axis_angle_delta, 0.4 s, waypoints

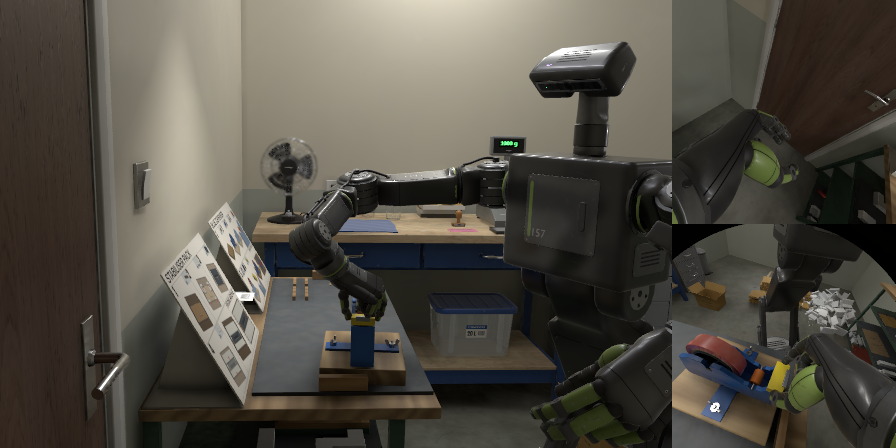R 400 -233 155, -23 -33 -92, -80 59 -1, 28, tips 14 17 124, 15 75 125, 6 45 63, -10 43 56, -22 42 51. L 585 371 256, 10 -79 -61, -93 -30 23, 40, tips 15 -20 124, 24 -74 125, 6 -74 125, -10 -40 66, -21 -39 60. Base. Camera 1135 760 556, -55 -82 -17, -83 55 2

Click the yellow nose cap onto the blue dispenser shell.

right position: 0.0 0.0 -0.2; rotation: 0.82 -0.58 -0.04 0.1; gripper: 1.3; thumb: 0.2 2.0 -0.4; index: 0.2 -2.0 -0.4; middle: 0.0 0.0 0.0; ring: 0.0 0.0 0.0; little: 0.1 -0.2 0.1
left position: 0.0 0.0 0.0; rotation: 0.24 -0.97 -0.09 0.4; gripper: 4.0; thumb: 0.0 0.0 0.0; index: 0.0 0.0 0.0; middle: 0.0 -0.1 0.0; ring: 0.0 0.0 0.0; little: 0.0 0.0 -0.1
base: 0.0 0.0 0.0
